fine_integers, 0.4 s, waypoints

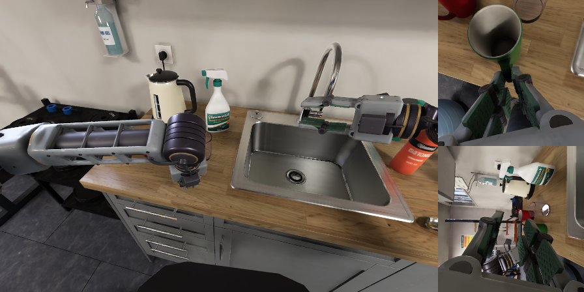R 510 -157 453, 45 87 -22, -26 -11 -96, 36. L 444 137 254, 35 16 -92, 43 -90 0, 14. Camera 109 9 684, 75 9 -66, 12 -99 0
51023,-15668,45309,-17026,5828,-2097,3580,44378,13693,25444,-29274,-6601,-5833,1364

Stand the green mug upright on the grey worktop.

50965,-15699,45329,-17025,5801,-2099,3581,44377,13674,25245,-29229,-6602,-6006,0
